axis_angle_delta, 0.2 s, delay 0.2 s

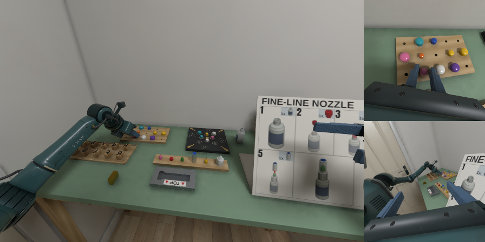R 388 -229 1062, 12 99 -7, 99 -12 -12, 110. L 617 353 852, 61 -14 -78, -23 -97 0, 27. Base. Camera 119 18 1211, 87 18 -46, 20 -98 0

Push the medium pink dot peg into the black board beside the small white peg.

right position: 0.0 0.0 0.0
left position: 0.0 0.0 -0.2; rotation: 0.20 -0.98 -0.02 0.5; gripper: 0.0
base: 0.0 0.0 0.0
